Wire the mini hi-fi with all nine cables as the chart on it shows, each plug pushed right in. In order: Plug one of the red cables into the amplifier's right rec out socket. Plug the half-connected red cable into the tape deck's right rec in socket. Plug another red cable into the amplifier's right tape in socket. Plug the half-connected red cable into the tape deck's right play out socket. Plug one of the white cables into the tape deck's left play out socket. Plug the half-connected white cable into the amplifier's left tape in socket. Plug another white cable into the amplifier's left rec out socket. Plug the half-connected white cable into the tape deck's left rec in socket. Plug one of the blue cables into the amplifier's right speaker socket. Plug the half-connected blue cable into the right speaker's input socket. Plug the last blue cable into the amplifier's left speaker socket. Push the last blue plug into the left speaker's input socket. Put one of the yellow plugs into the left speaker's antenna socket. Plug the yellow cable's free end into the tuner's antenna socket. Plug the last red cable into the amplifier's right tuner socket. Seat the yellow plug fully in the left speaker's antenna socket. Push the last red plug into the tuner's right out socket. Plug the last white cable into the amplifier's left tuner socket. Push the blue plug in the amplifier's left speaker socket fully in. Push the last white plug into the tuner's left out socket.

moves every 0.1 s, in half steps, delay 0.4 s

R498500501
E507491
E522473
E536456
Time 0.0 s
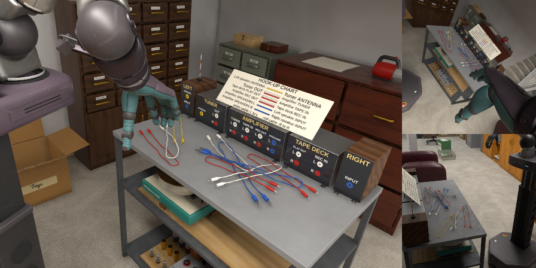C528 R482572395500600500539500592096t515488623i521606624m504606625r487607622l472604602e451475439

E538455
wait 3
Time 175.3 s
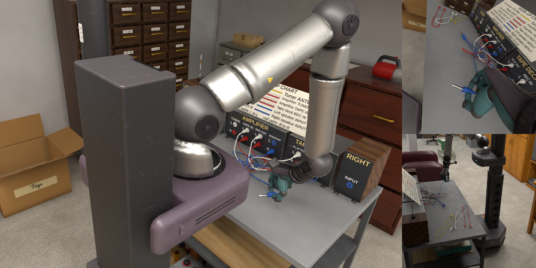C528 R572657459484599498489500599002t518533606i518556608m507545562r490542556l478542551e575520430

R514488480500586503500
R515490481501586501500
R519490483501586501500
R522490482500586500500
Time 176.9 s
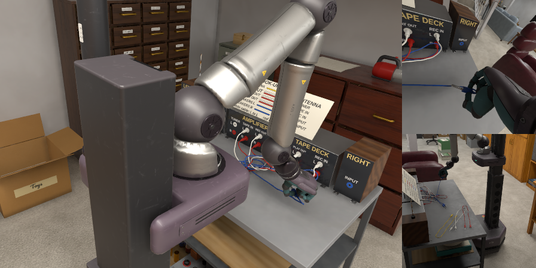C528 R590653455500598521600500500001t518534606i519556608m507545562r490543556l478542551e566516441

R617518551506562497500e516554526
R616526552506558497500e545566505
R602534550504548498500
R585536545503536500500
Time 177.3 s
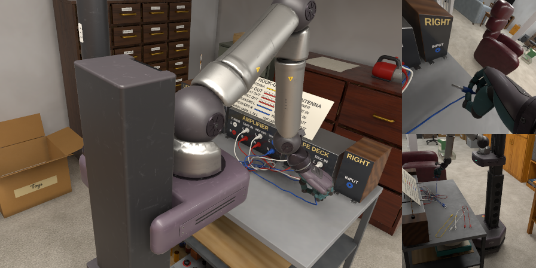C528 R607654459510597521591500458001t518534606i519556608m507545562r490543556l478542551e559518452

R560532535501522501500
R540524524
R523516514500506500500
Rt501512494i503486491r500501499
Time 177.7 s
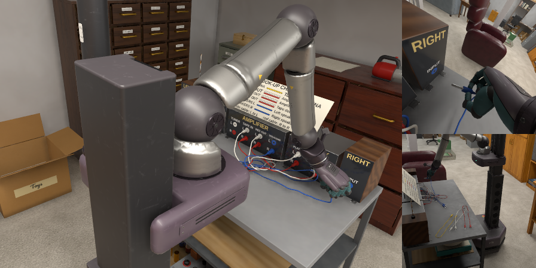C528 R625658468518597519574500433001t518534606i519556608m507545562r490543556l478542551e563527455

Rt501507496i502490494m500501500l500500499
Rt501505497i502491495
hold
hold
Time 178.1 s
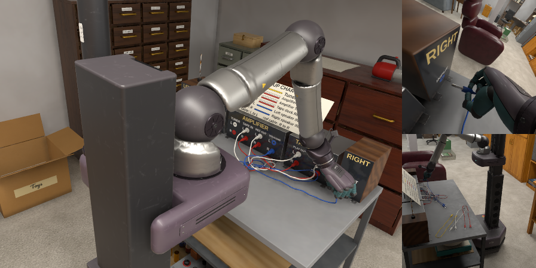C528 R632662472519597518569500428001t518534606i519556608m507545562r490543556l478542551e569535453

R506500506499508501500
R513502512496514504500
R520504516493520507500
R522504518493522510500
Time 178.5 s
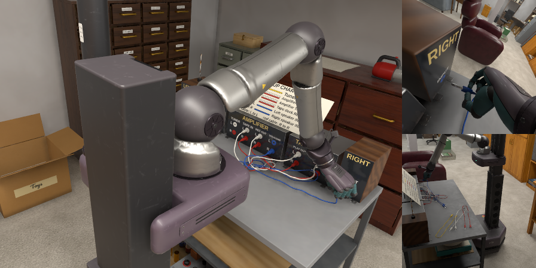C528 R632663472519597518569500428003t519534606i519556608m507546562r490543555l478542550e569536453

R517502517
R516500515497510506500
R517500514
R517498517
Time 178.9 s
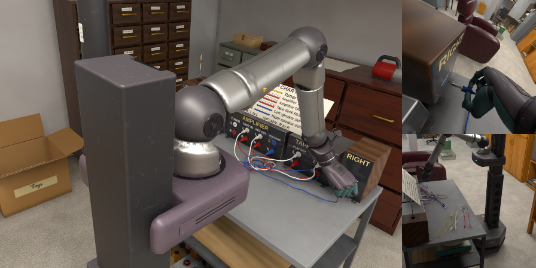C528 R634663474518597514563500423003t519533606i519556608m507546562r490543555l478542550e571539453

R513500512
R507498507
hold
R501498499501500499500
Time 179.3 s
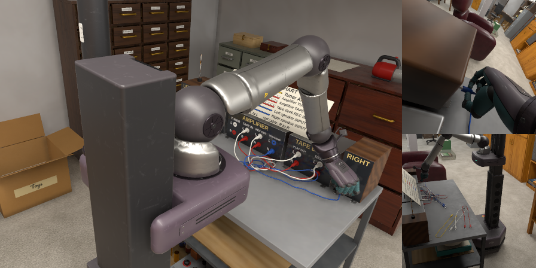C528 R637663477515598511559500419003t519533606i519556608m507546562r490543555l478542550e573544451

hold
hold
R506498506
R512498511
R512496514t500507496i501489493l501500501
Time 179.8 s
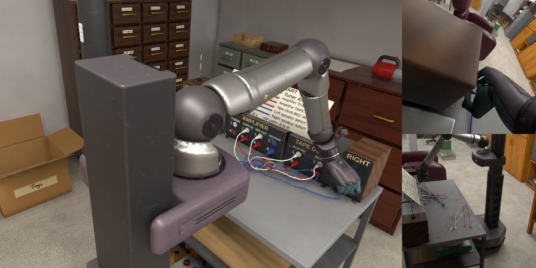C528 R639663478515598511559500419003t519533606i519556608m507546562r490543555l478542550e574545451

R513496515t501509495i502487492
R512498514t501511494i503486491
R510498515t502512494i504485490
R515496519t502513493i504483489
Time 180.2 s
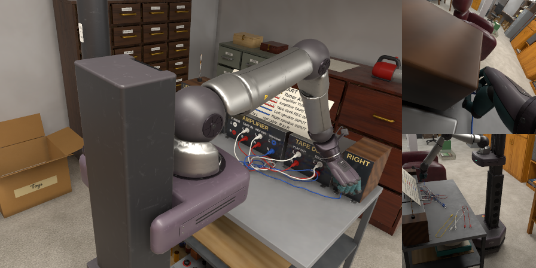C528 R639663478516598512559500419003t518534606i519556608m507546562r490543555l478542550e574546452

R520496522t503514492i504483488
R519496521
R512498514
hold
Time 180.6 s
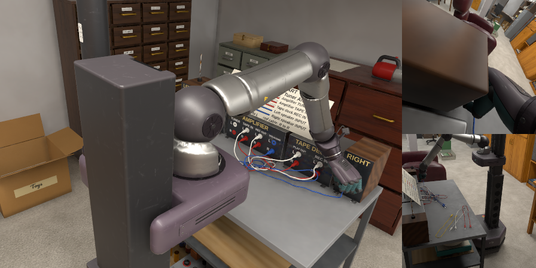C528 R641663480516598511558500419002t517534606i518556608m507546562r490544556l478542551e574548452

hold
hold
R502498504t502507497i502491495
R499496499t501500500i500499500
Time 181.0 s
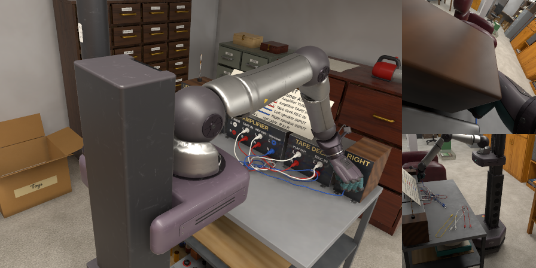C528 R643663482516598511558500419002t516534606i519556608m507546562r490544556l478542551e575550452

Rt500498500i500502500
Rt500495501i499503499
R498498496t500494500i499506499m500499503r500499502l500499501
R494498492501498499500t501496500m500498507r500496504l501497503
R480498478505484491500t501500500m500498507r500499505l500498505e483462509
